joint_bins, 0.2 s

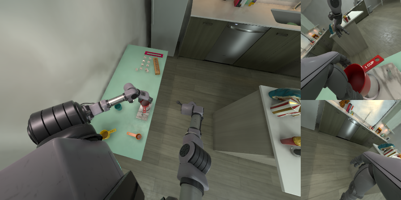R joints 50 -23 12 138 34 -138, 616 89 134, 0 0 -100, 100 0 0, 96, tips 15 -12 123, 26 105 124, 5 106 125, -16 106 122, -40 102 103. L joints -18 31 105 51 -54 -38, 361 357 128, 0 1 -100, -79 61 1, 82, tips 15 1 124, 25 -95 125, 5 -96 125, -12 -43 56, -28 -40 51. Torso joints 716. Base. Camera 195 48 956, 24 33 -92, 81 -59 0

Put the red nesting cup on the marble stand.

128 128 128 128 128 128 255 128 128 128 128 128 128 128 128 128 128 128 128 128 128 128 134 131 122 149 114 94 179 128 128 128 128 128 128 128 128 128 128 128 128 128 128 128 128 128 128 128
